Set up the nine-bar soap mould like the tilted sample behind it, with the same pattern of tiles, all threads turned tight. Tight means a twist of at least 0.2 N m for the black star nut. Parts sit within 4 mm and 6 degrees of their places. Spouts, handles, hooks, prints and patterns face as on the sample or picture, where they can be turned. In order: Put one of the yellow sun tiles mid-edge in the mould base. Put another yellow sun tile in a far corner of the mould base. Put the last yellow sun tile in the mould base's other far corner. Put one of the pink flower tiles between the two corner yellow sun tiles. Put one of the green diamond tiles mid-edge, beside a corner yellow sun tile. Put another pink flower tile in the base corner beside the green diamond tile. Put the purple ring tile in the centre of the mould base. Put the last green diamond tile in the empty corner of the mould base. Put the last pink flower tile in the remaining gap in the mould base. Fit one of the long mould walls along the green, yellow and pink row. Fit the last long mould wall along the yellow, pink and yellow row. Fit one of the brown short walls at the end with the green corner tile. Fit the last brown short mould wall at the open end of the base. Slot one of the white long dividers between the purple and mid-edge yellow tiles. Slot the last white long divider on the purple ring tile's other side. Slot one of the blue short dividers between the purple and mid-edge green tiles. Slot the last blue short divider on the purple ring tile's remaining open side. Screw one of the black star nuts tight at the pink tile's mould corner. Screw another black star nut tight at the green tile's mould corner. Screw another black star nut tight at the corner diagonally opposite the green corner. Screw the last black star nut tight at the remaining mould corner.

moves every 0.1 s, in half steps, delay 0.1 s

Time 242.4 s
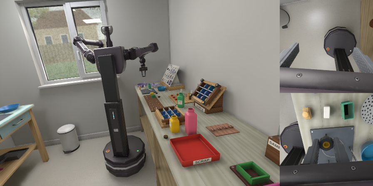C517 R507591731500600501599500514028e541499672 L371539738500600500599500488110e324459679

R549506388
R542506402
R529510428
R517512453
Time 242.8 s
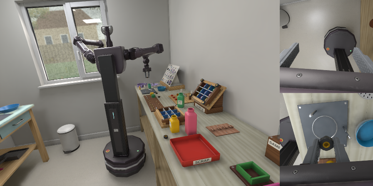C517 R517592708499600500599501514028e552503649 L371539738500600500599500488110e324459680

R507506477
hold
hold
hold
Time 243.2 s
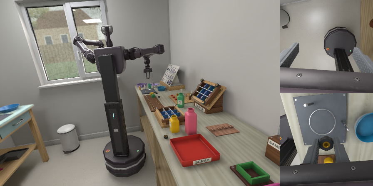C517 R519593704499600500599501514028e553505642 L371540738500600500599500488110e324459680

hold
B499499494
R499500497 B498498484
B496497472
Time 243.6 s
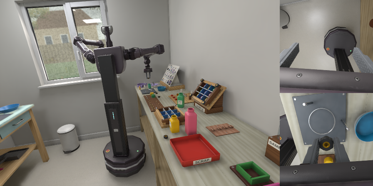C517 R520593703500600500599500513028e553505641 L372540739500600500599500486110e324459680

B494496461
B493494451
B492493442
B491492435
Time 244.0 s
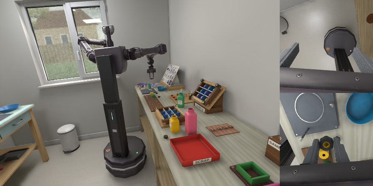C517 R531593687500600500600500500028e556505624 L390540741500600500597500474110e333459688

B490492430
B489492426
B488492423
B488491423
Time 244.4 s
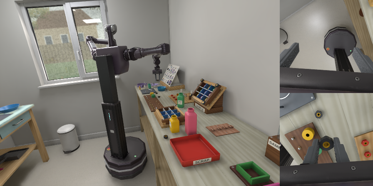C517 R546594656499600500598501478028e557505590 L420540740500600500588500453110e352459700

B489491424
B490492427
B490493432
B491493438
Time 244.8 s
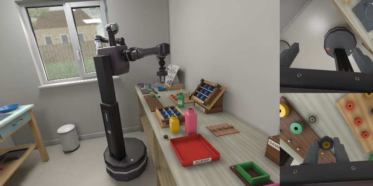C517 R554594621499600500590501456028e549505554 L450539731500600500575500434110e375459708

B492494446
B494495455
B495496466
B497497477
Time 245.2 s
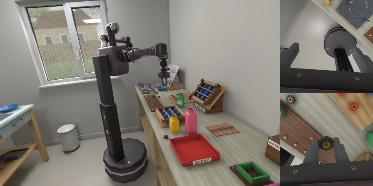C517 R554594596499600500582501443028e538505530 L469539721500600500564500423110e393459711

B498499489
hold
hold
hold
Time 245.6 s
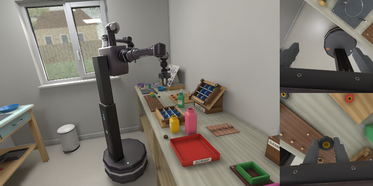C517 R554594592499600500580501440028e535505524 L472539720500600500562500422110e398459711

hold
hold
R499516488
R501532476500496500500
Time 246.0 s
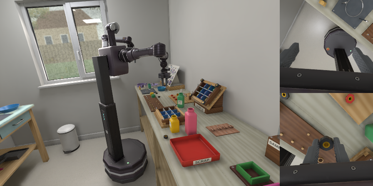C517 R554594592499600500580501441028e535505524 L472539720500600500562500422110e397459711

R507536445500490500500
R513530415501486498500
R515520394501480498500
R516510383500474500500
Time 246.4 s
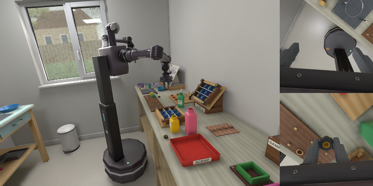C517 R556601578500600500585500447028e528509516 L472540720500600500562500422110e397459711

R517502381500472500500
R519502382500472500500e437506455
R517510386498474499500e449492468
R517520390498476499500
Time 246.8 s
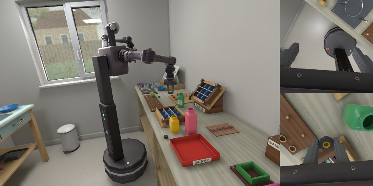C517 R560603552499600501594501466028e512513503 L472539719500600500562500422110e397459711

R515538407500480500500
R512554428500486500500
R505552458
R502538483499498497500
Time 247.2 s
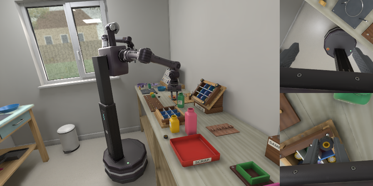C517 R564613533499600500597501478028e506512500 L472539719500600500562500422110e398459711

R497518496
hold
hold
hold
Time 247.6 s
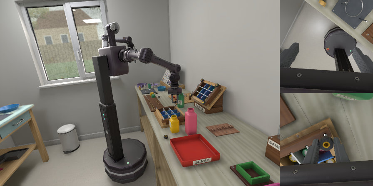C517 R564617532500600500598500478028e507511500 L472540720500600500562500422110e398459711

hold
hold
R498498504
hold
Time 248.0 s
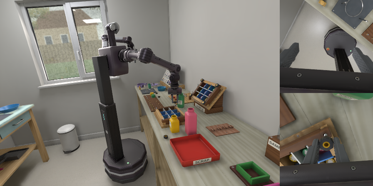C517 R564617532500600500598500478028e507511500 L472539720500600500562500422110e398459711

R496498503
hold
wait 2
R497500501
R496504503
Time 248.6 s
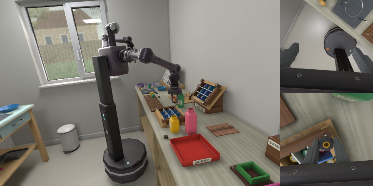C517 R564617532500600500598500478028e507511500 L472539720500600500562500422110e398459711

R496506503
R497506501
R498506499
R496508498
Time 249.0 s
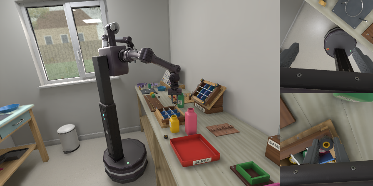C517 R564618533500600500598500478028e508511501 L472539720500600500562500422110e398459711

R496508500
R497508501
R497506501
R497506501
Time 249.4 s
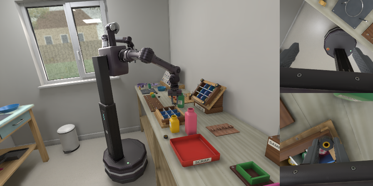C517 R564620532500600500598500478028e509511501 L472539720500600500562500422110e398459711

R497508501
R497508501
hold
hold
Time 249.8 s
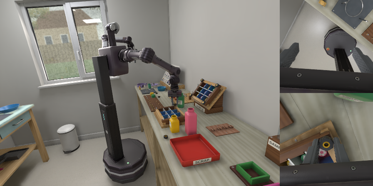C517 R564622532499600500598500478028e510511502 L472539720500600500562500422110e398459711

R498500499500548500500
R498500499500598500500e499508502
R498500499498614499500
R498500499498616499500
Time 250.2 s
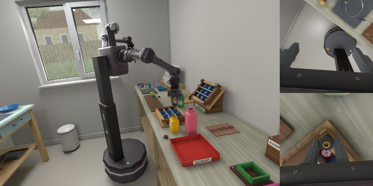C517 R564622533499600500584501445028e510512502 L472539720500600500562500422110e398459711

R498500499500616500500e500506500
R498500499498616499500
R498500499498616499500e497512501
R498500499498616499500
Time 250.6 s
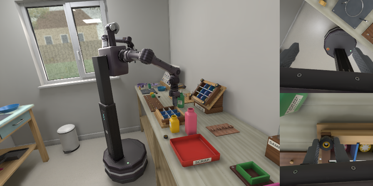C517 R564622533500600501512501401028e509513501 L472540720500600500562500422110e398459711

R498500499498616499500
R498500499498616499500
R496500498499616502500
R496500498499616502500e510492503
